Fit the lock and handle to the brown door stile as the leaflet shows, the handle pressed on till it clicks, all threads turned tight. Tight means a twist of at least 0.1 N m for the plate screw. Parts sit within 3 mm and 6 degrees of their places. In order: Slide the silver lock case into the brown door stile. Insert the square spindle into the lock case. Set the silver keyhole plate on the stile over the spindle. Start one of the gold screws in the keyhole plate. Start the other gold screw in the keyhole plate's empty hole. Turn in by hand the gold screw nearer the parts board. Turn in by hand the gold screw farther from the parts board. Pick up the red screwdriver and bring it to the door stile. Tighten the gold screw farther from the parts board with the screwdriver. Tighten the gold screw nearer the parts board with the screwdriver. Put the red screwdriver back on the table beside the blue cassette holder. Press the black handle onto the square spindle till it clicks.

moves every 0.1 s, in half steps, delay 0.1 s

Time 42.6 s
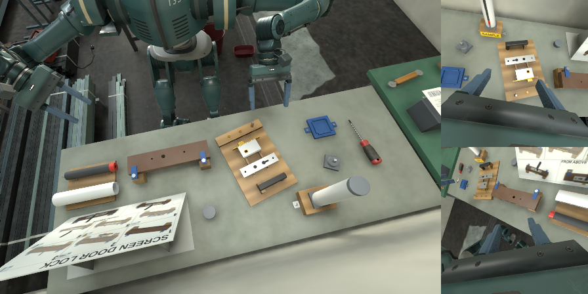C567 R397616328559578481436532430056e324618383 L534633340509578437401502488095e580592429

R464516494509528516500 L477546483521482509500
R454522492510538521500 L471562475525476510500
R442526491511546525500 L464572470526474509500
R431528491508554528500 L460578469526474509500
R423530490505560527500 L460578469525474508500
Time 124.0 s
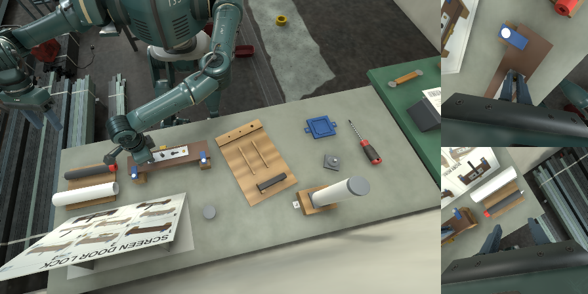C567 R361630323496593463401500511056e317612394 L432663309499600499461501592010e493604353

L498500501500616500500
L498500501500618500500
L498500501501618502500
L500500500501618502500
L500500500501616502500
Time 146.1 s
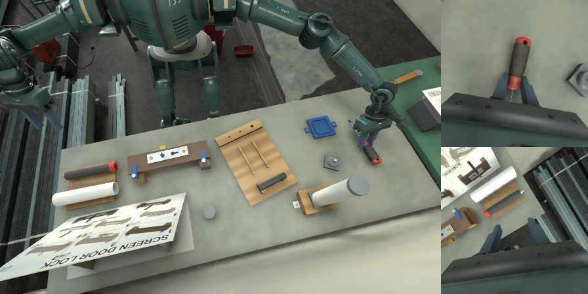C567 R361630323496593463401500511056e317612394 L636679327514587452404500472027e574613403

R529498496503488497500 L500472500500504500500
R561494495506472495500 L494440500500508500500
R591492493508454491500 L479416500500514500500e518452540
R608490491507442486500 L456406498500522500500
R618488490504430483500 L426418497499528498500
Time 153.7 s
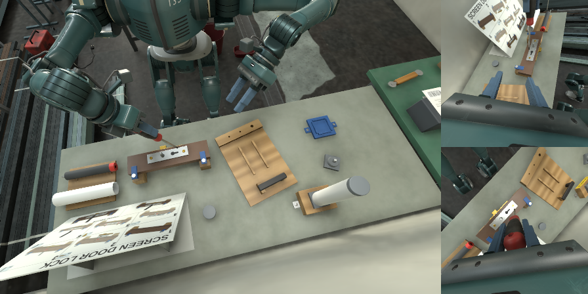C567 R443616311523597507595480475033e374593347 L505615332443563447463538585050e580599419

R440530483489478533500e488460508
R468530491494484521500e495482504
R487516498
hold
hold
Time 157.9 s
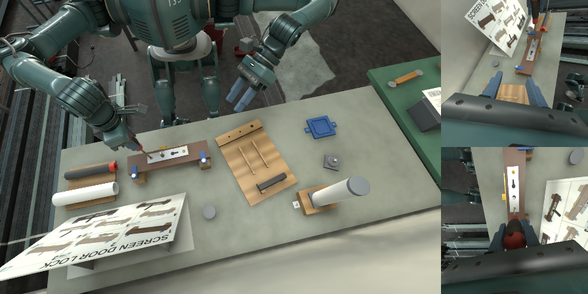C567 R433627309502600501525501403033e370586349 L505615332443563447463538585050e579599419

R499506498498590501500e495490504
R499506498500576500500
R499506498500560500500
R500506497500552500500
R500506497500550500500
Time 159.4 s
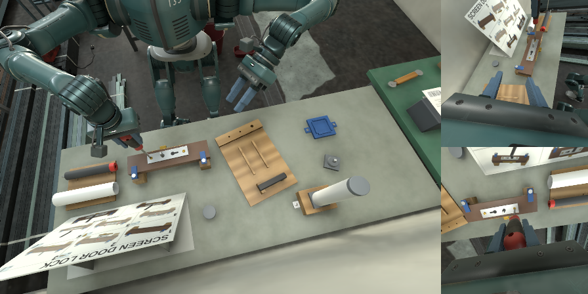C567 R432627309499600498402499480033e370582350 L505615332443563447463538585050e579599419

R499506498500550500500
R500506500500550500500e501490502
R500506500500552500500
R500500500500488500500
hold
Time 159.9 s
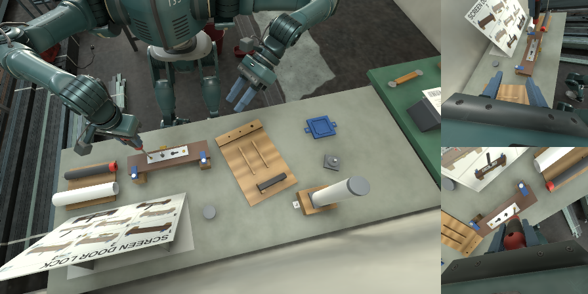C567 R432627309498600499402498520033e370580350 L505615332443563447463538585050e579599419

hold
hold
hold
R502504499500510500500
R503506500500522500500
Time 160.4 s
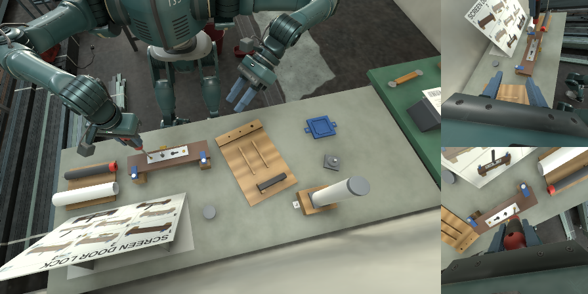C567 R432627309498600499400499509033e370580350 L505615332443563447463538585050e579599419

R501506502500532500500
R500506500500534500500
R500506500500524500500
hold
hold
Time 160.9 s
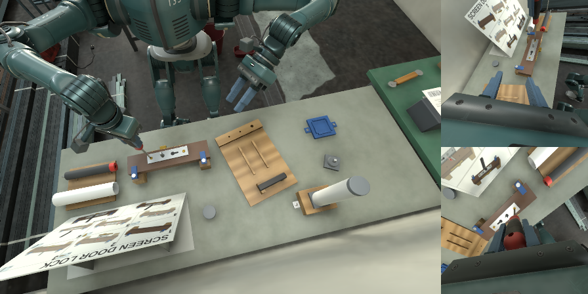C567 R432627309497600498404498529033e371580351 L505615332443563447463538585050e579599419

R502482499500488500500
R503460500500468500500
R514452504503436500500
R524462506504410502500
R531474505503396500500
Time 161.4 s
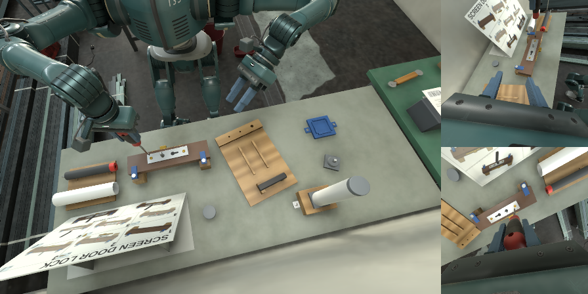C567 R435619309497600499401497485033e374577351 L505615332443563447463538585050e579599419

R532484507504392499500
R532490507504392499500
R532494507503392497500
R533496508503392497500
R532496507503392497500
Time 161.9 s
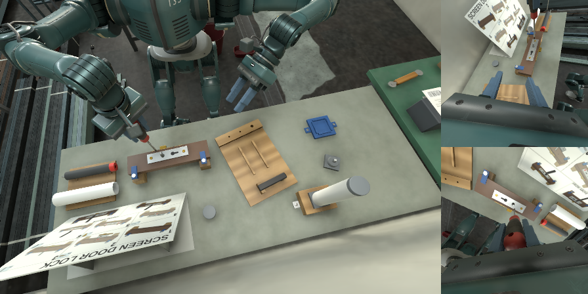C567 R444616311499600501460500408033e382579349 L505615332443563447463538585050e579599419

R532498507502390499500
R531500508503392497500e527488503
R531502508503392497500
R532500507502392496500
R535504507502390496500
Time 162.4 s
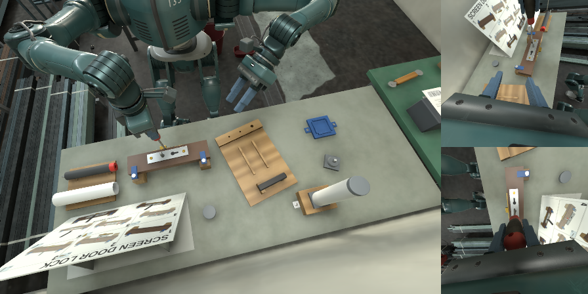C567 R452616313499600502557503418033e390579349 L505615332443563447463538585050e579599419

R535506507502392496500
R535510510502396496500
R533516508502402496500
R524520506502420496500
R515520503500440497500
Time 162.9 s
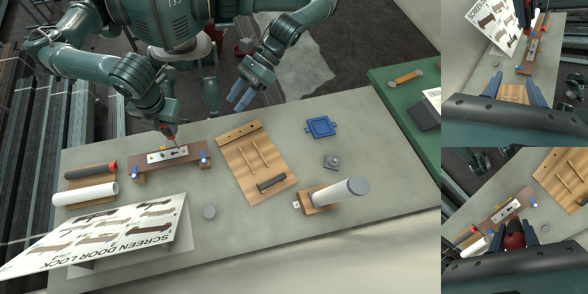C567 R461619315500600504600501495033e397582348 L505615332443563447463538585050e579599419

R506514500502466499500
hold
hold
hold
R500498503
R501500507497500500500
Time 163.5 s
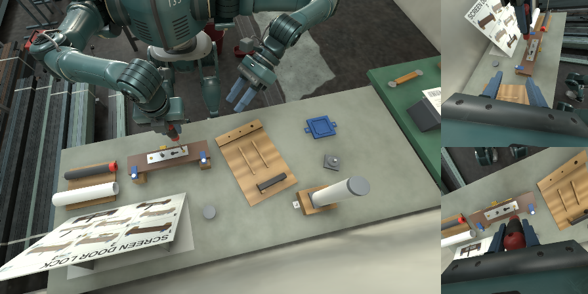C567 R462621315500600504599500510033e397583348 L505615332443563447463538585050e579599419

R501500510
R499500511
R499502511498500501500
R500506506
R500508500
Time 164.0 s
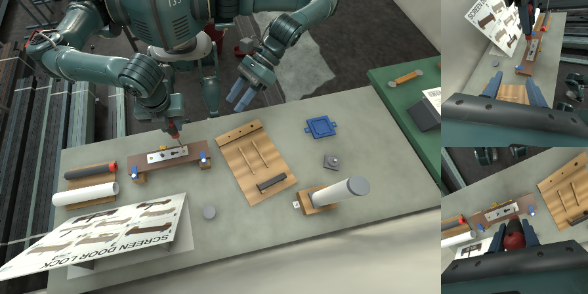C567 R462621318499600502599501511033e396584348 L505615332443563447463538585050e579599419

R500510497
R500512497
R500512497
R499510496
R499510496
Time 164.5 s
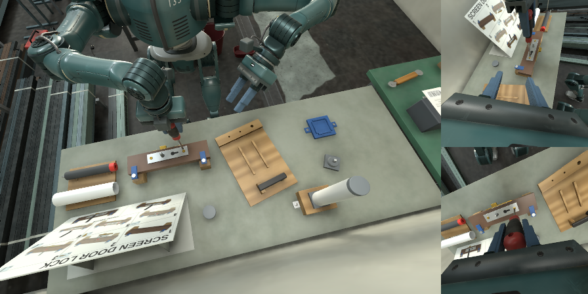C567 R462624317499600503599501511033e396585347 L505615332443563447463538585050e579599419

R499510498
R499510498
R500510497
R499512496
R500500500
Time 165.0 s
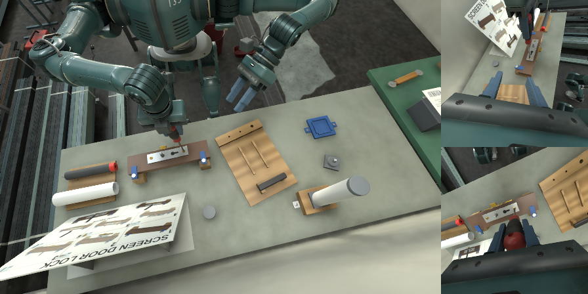C567 R462626317499600503599500511033e395586347 L505615332443563447463538585050e579599419

hold
hold
hold
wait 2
R500504500
R500508500
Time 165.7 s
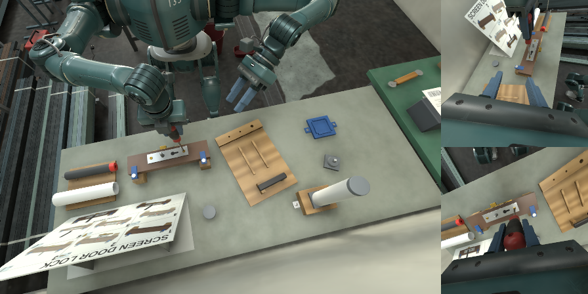C567 R462626317499600503599500511033e395586347 L505615332443563447463538585050e579599419

hold
hold
R502508499500538500500
R502508499500576500500
R502508499498590501500
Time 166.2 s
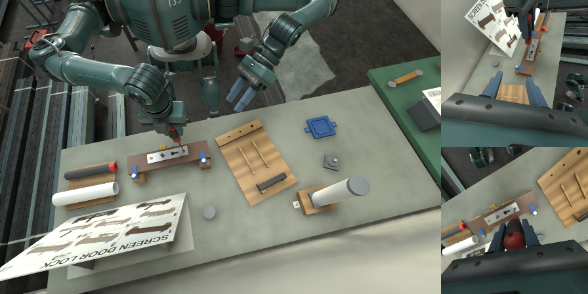C567 R462626317500600502599500483033e395586347 L505615332443563447464538585050e579599419

R503508497498590501500
R502508496500592500500
R502510496500592500500
R502508496498592501500
R503506497498594501500
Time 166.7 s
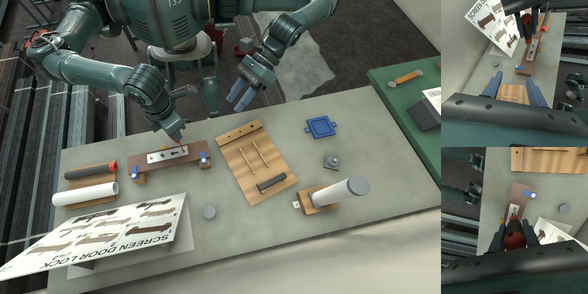C567 R462627317501600501560501420033e395585347 L505615332443563447463538585050e579599419

R500506497498592501500
R500506497498588501500
R500506497500576500500
R500506497500560500500
R500506497500552500500
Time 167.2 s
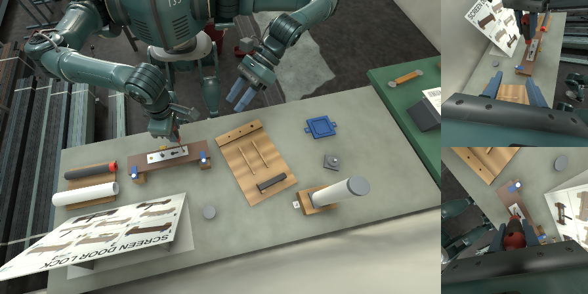C567 R462627316501600500488500401033e395583348 L505615332443563447463538585050e579599419

R500506497500550500500
R499506498500550500500
R499506498500550500500
R499506498498550501500
R499506498498550501500
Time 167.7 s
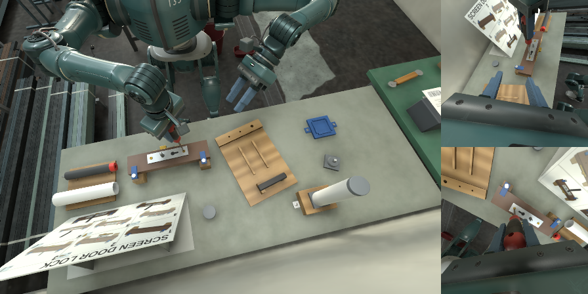C567 R462627316500600499441499419033e395582348 L505615332443563447463538585050e579599419

R499506498500550500500
R499506498500550500500
R499506498500550500500
R499506498498550501500
R499506498498550501500
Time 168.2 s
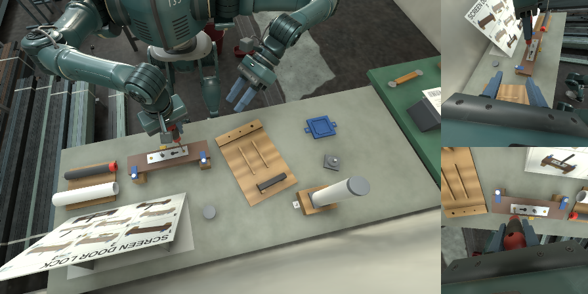C567 R462627315499600498411499455033e395581348 L505615332443563447463538585050e579599419

R499506498500550500500
R499506498500552500500e500490503
R499506498500550500500
R500506500498550501500
R500506500498550501500
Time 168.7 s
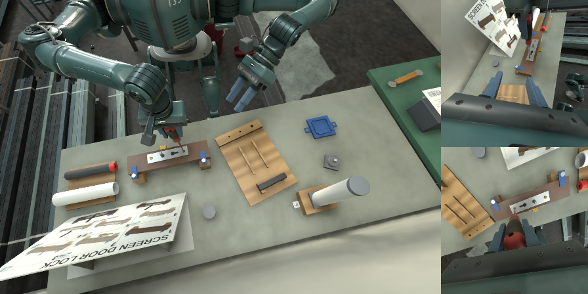C567 R461627315498600499400498499033e395579349 L505615332443563447464538585050e579599419

R499506498500552500500
R502500499500486500500
R502500499
hold
hold
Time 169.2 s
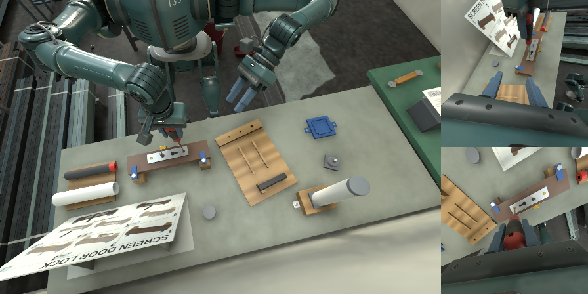C567 R462627315498600499400498502033e395579349 L505615332443563447463538585050e579599419

hold
R500504500500510500500
R500506500499522498500
R500506500499532498500
R500506500500536500500
R502506499500524500500
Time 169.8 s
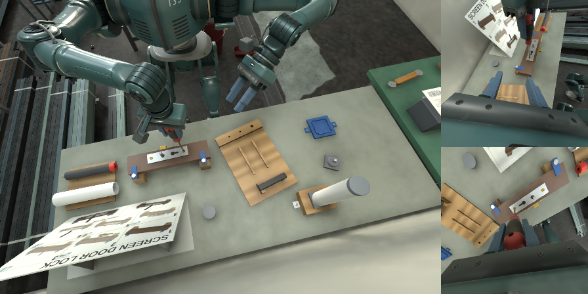C567 R461627316498600498401499516033e395578349 L505615332443563447464539585050e579599419

hold
hold
R502484499500492494500 L500500497
R503464500502478490500
R511454504503456476500 L499500498500498500500
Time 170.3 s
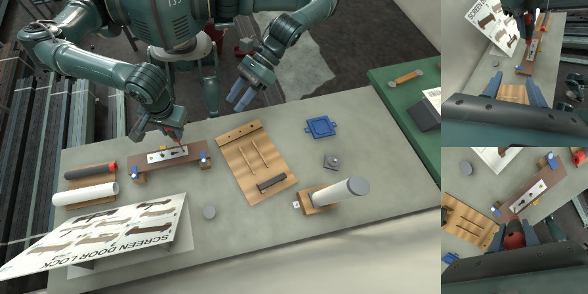C567 R462625315500600499402500520033e394577349 L505615332443563447463538585050e579599419

R521464506503436466500
R528478505499426462500
R533490508494426460500
R535498510489426457500
R533502508485426455500
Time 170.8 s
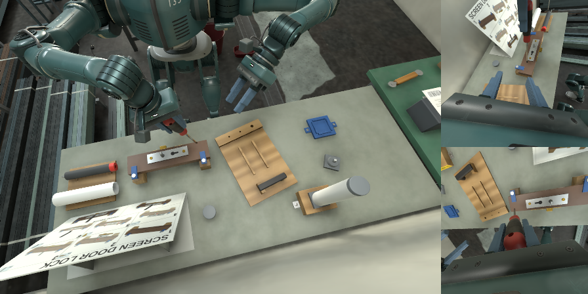C567 R468618317530595507413531461033e386585347 L505615332443563447463538584050e579599419

R532506507478430453500
R532506507472432453500
R529504506468436451500
R529504506465440451500
R529506506460444447500
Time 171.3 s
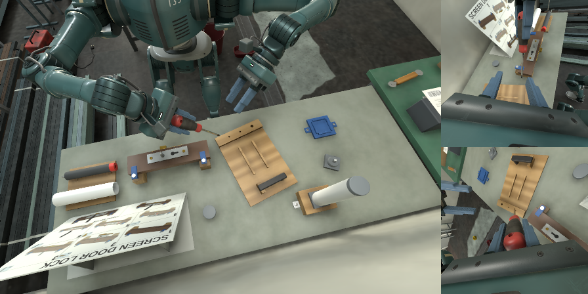C567 R477619319562577517473541413033e380601346 L505615332443563447463538584050e579599419

R531504508457448447500
R529504506451452447500
R531504508449456447500
R531506508449462447500
R531506508448468449500
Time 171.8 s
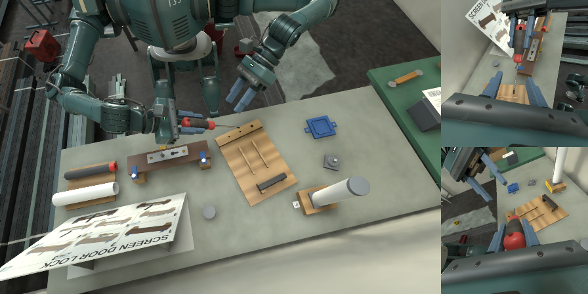C567 R484620321583551523524504403033e379617347 L505615332443563447463538584050e579599419

R526504506456476458500
R521504506467484468500
R513502502483492483500
R504502502495498494500
hold
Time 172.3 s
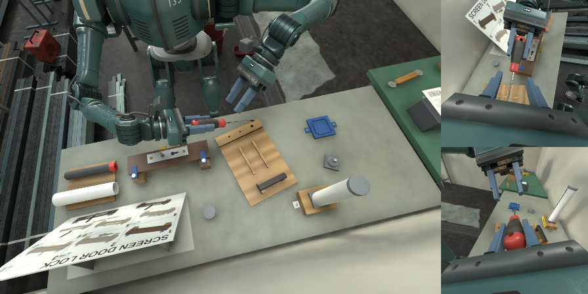C567 R491621322592530526537461415033e383630351 L505615332443563447463538584050e579599419

hold
L484510487
L471520475
L463532466
L464536468
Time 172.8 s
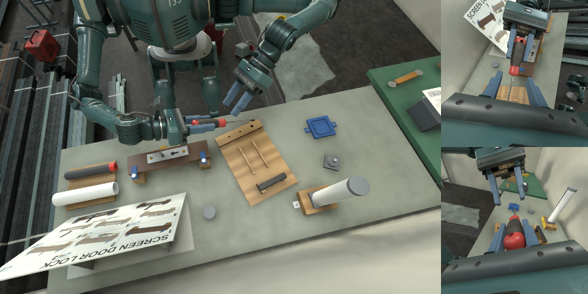C567 R491621323592529526536461415033e383630351 L501617329443563447463538585050e579599415

R500498500 L469534474
L479524481
L489512491
hold
L500500500
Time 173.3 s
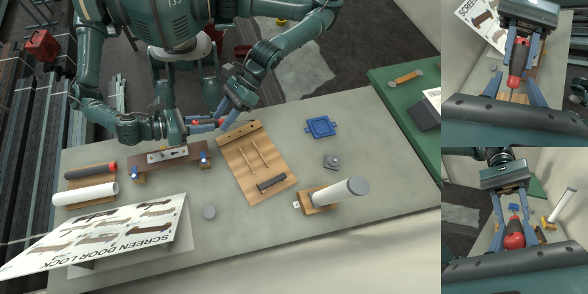C567 R490621323592529526536461415033e383630351 L495624323443563447463538585050e577601406

hold
L500500500502502499460
L500500500502502499460
L500498500500500500460
L500498500498500501461
hold
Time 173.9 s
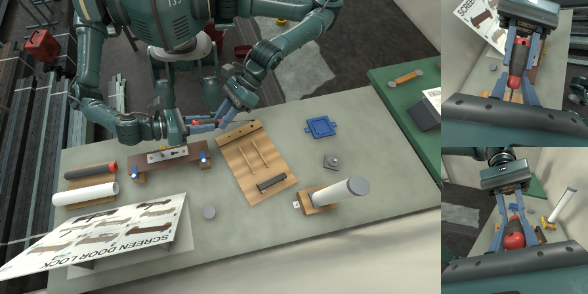C567 R490621323592529526536461415033e383630351 L495624323443563447463538585027e576601406

L500500500500500500500
hold
hold
R500500500500500500523
hold
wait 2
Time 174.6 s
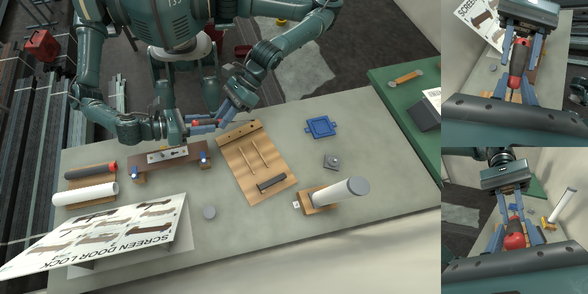C567 R490621322592529526536461415052e383630351 L495624323443563447463538585026e576601406

hold
hold
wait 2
R486496496
R462488490
R433478481
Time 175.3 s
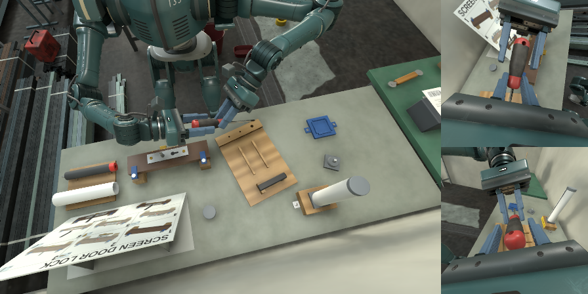C567 R487620322592529526536461415056e380630351 L495624323443563447463538585026e576601406

R410472475
R395474482 L514504501503498500500
R388484496 L541510502506494500500
R384492510 L571516502508488501500
R384496518 L595522503511482501500
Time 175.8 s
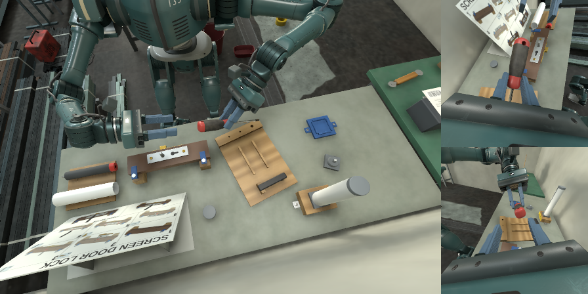C567 R459615319592529526536461415056e361629355 L503626323445565447459535584026e578601411

R385500523 L609528504514476501500
R385500523 L615528504517474501500
R385500523 L617528504518472503500
R385500523 L616528503518470503500
R388500523 L617530504518466503500
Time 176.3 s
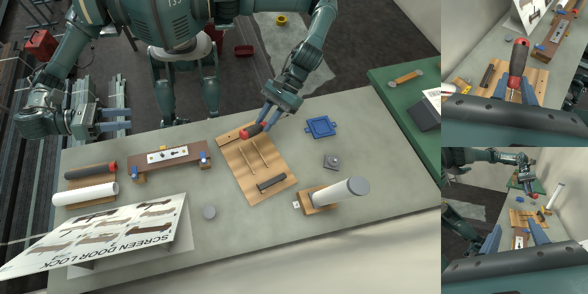C567 R427615324592529526536461415056e340630369 L534634324457572445439521576026e580602425

R391500520 L616528506517464501500
R404502520e450482546 L617528504517462501500
R424502516 L616528503517462501500
R453500509 L617530504515462503500
R479500503 L617530504514460504500
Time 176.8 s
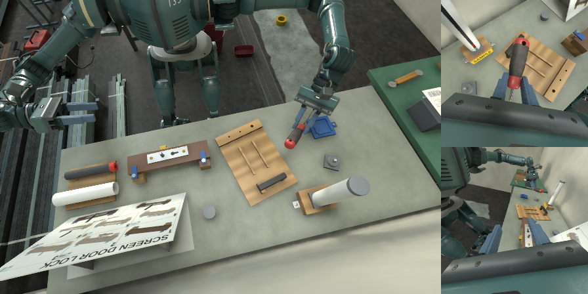C567 R405615329592529526536461415056e329627380 L565642325474580445415508553026e580602430

L619528503513460502500
L617526504511460501500
L616526506508460501500
L617528504508460501500
L617528504507460502500
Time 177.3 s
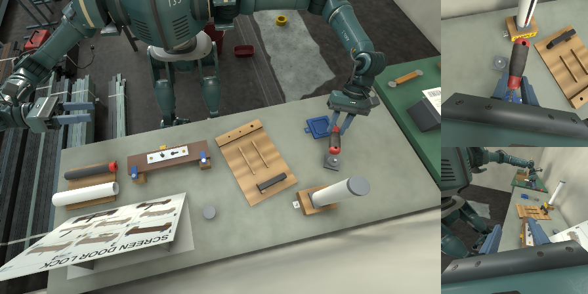C567 R404615329592529526536461415056e329627380 L598649326492585447402502518026e580602427

L615526504506462500500
Re500500500 L613530506504464499500e496502459
L609540504503466500500
L596554501500470500500
L574578503502472499500
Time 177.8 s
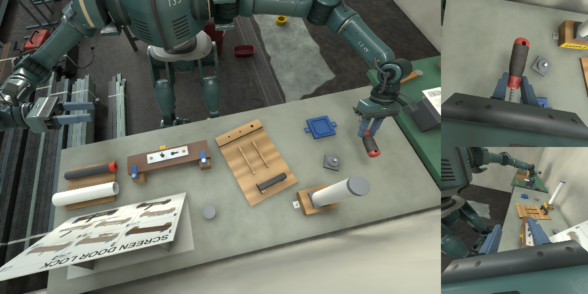C567 R404615329592529526536461415056e329627380 L627660328507587450401500486026e579605415

L547582502502478499500
L521570500500484500500
L508546501499490498500
L503520500
hold
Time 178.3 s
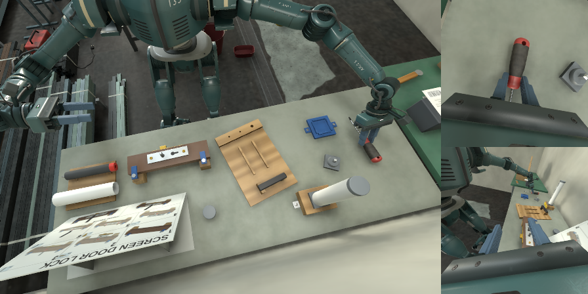C567 R404615329592529526536461415056e329627380 L634675328514587452404500472026e577610408

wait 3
L499502498
L497506497
L497510497
L499512498
L500512500
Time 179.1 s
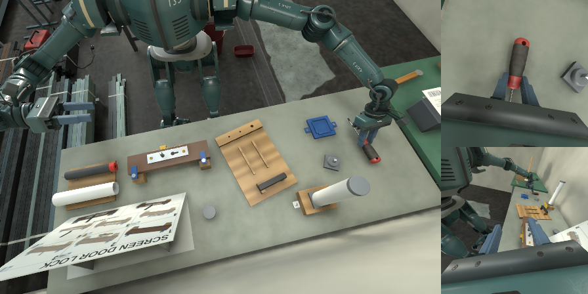C567 R404615329592529526536461415056e329627380 L634677327514586452404500473026e576611407

L500510500
L500500500
hold
L500500500501500502500
hold
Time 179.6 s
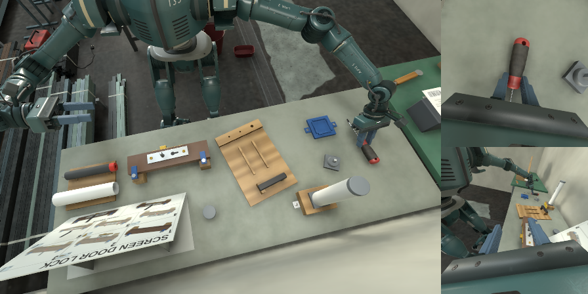C567 R404615329592529526536461415056e329627380 L634677327514586452404500473026e576612407

hold
hold
L500500500500500500522
hold
hold
hold
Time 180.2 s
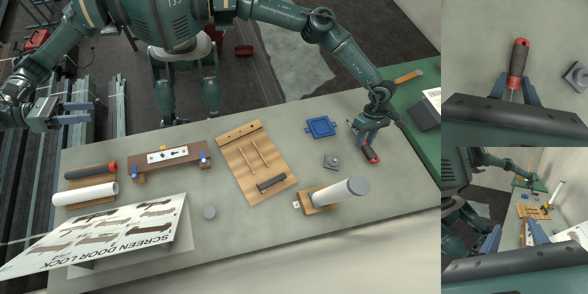C567 R404615329592529526536461415056e329627380 L634677327514587452404500473042e576612407

hold
hold
L500474500
L499446498500502500500
L490420501504512499500
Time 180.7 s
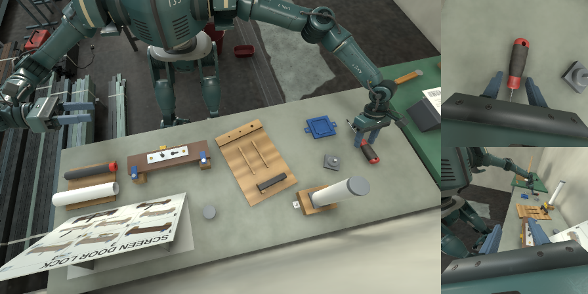C567 R404615329592529526536461415056e329627380 L634674327514587452404500473048e577609408

L475410498509524498500
L448416495511534498500
L420434493513538497500
L400462491513542497500
L390486489511546498500
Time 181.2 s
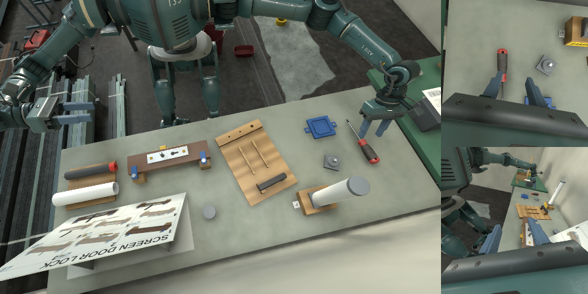C567 R404615329592529526536461415056e329627380 L620653326504590457400504500048e579603414

L388500483510550499500
L390504476508552501500
L389508466510554502500
L394510460508552503500
L397510448504552505500e482500436
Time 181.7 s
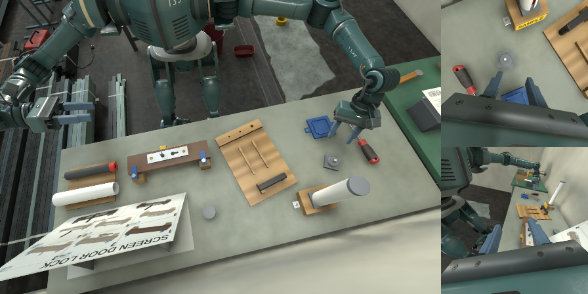C567 R404615329592529526536461415056e329627380 L593653321489594467409504542048e578603411

L407510441503550503500e474498427
L410512435501548504500
L413516433500544506500
L418524439500538506500
L426532448500534506500
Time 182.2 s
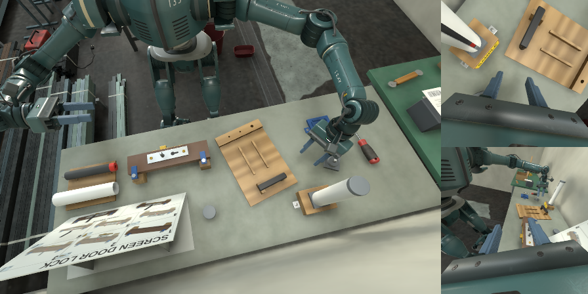C567 R404615329592529526536461415056e329627380 L565657303471593479440500580048e567605387

L440536462498526504500
L458534476497516503500
L480520489
L495506497500502500500
hold
